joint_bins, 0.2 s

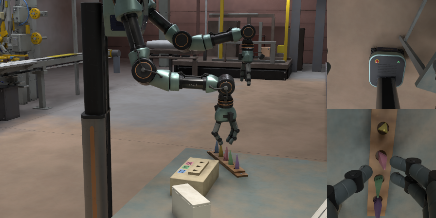R joints 10 16 77 25 -86 -29, 475 -323 920, 3 15 -99, 90 42 9, 21, tips 0 -20 146, 12 18 147, -12 18 147. L joints 43 -17 60 -13 -104 99, 614 92 1105, 0 0 -100, 0 -100 0, 126, tips 0 75 145, 12 -74 147, -12 -74 147. Torso joints 945. Base. Camera 298 -1989 1395, -4 98 -20, 100 4 0

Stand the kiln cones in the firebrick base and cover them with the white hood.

130 125 115 125 140 132 35 128 131 129 128 125 128 128 125 128 128 128 128 128 128 128 255 128 128 128 128 128 128 128 128 128 128 128 128 128
